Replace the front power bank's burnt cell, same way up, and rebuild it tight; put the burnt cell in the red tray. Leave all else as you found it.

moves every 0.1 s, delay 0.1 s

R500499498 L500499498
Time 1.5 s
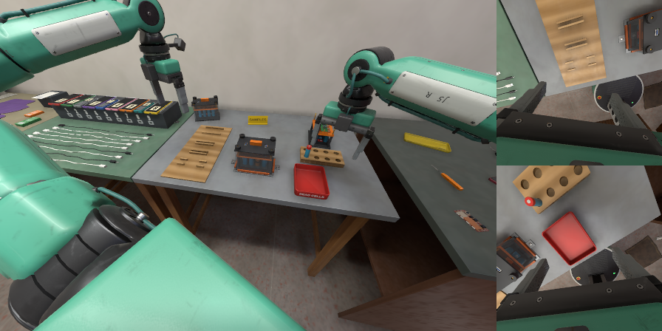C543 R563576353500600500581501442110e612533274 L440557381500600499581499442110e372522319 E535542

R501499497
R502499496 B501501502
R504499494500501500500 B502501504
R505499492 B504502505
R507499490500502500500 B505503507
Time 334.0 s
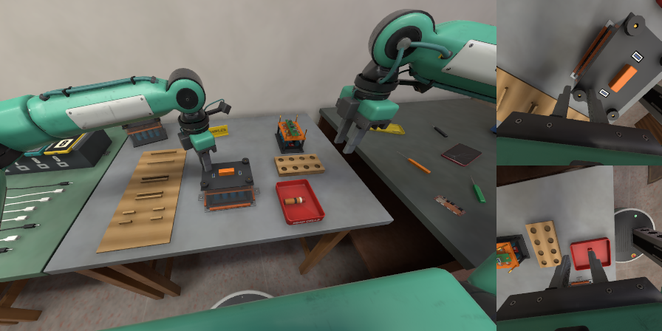C545 R559567336500600500515500401031e641529296 L467590340500600500563499422029e380543308 E492545

L499499499500440500500
L499499499500440500500e501490498
L499499499500441499500
L500499499501441499500
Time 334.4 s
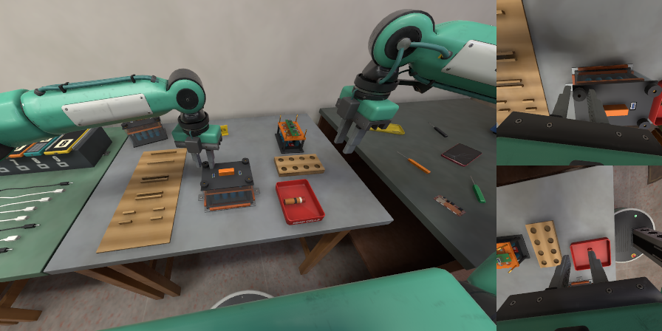C545 R559567336500600500515500401031e641529296 L467590340500600500599500489029e380539307 E492545

L499499499501441500500e502489498
L499499499500440500500
L500499499500439499500e503488498
L499500499500444500471
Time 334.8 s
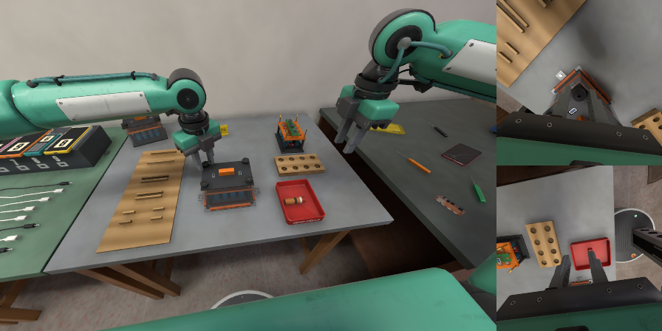C545 R559566336500600500515500401031e641529296 L467590340499600500562500578029e381534306 E492545

L499499499500466500500
L499499499500488500500
hold
L499499499501504500500
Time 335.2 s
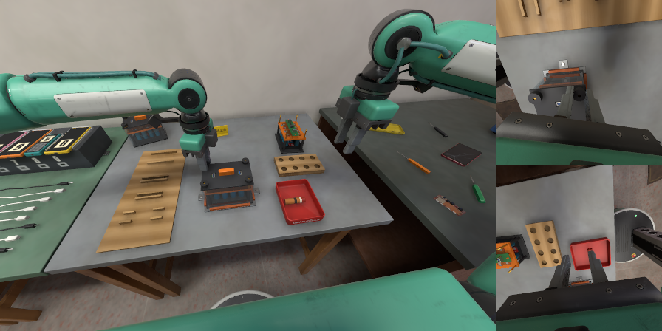C545 R559567336500600500515500401031e641529296 L467590340499600500513501599020e381531306 E492545

L499499499501525500500
L499499499500548500500e498510502
L499499499500558500500
L499499499500559500500
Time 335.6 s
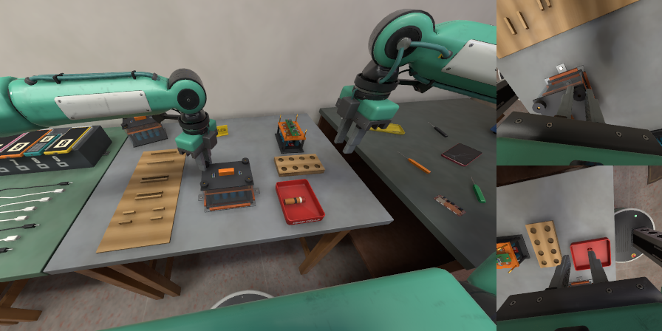C545 R559567336500600500515500401031e641529296 L467590340499600500548500588020e381533306 E492545

L499499499500559500500e499511503
L499499499500559500500
L499499499500559500500
L499499499500560500500e501511503
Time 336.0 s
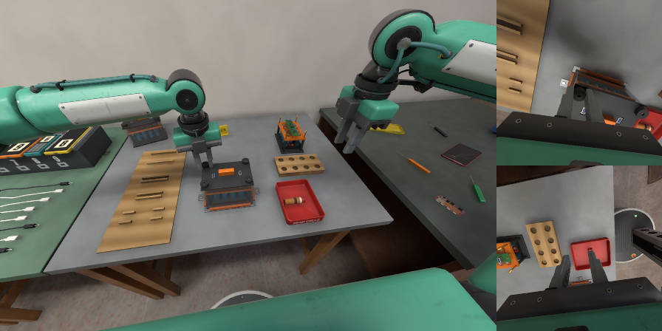C545 R559567336500600500515500401031e641529296 L467591340500600500598500518020e380538307 E492545

L499499499500560501500
L499499499500560501500e502508503
L499499499500559501500
L499499499500559501500
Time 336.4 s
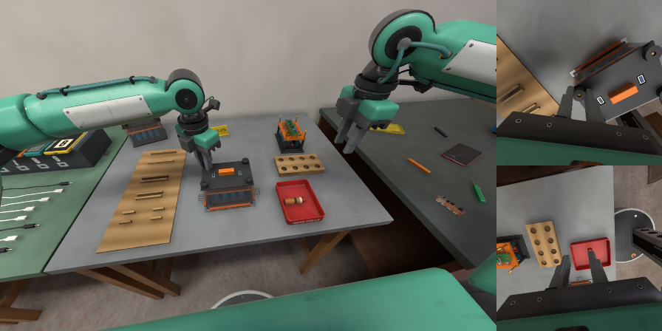C545 R559567336500600500514500401031e641529296 L467590340501600500575499434020e380542308 E492545

L499499499500560500500e502509503
L499499499500560500500
L499499499500559500500e501507502
L499499499500560500500
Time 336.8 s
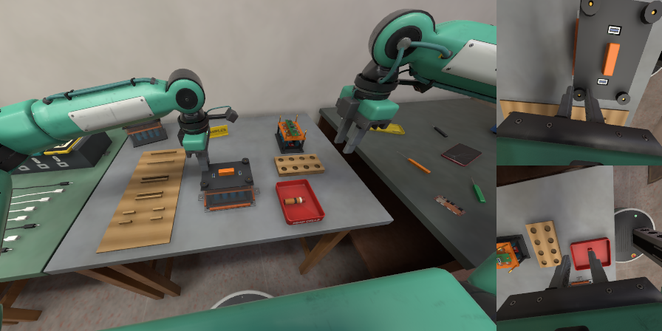C545 R559567336500600500515500401031e641529296 L467591340500600499507499400020e380546309 E492545

L499499499500560500500
L499499499500559500500e502506502
L499499499500560501500
L499499499500560501500
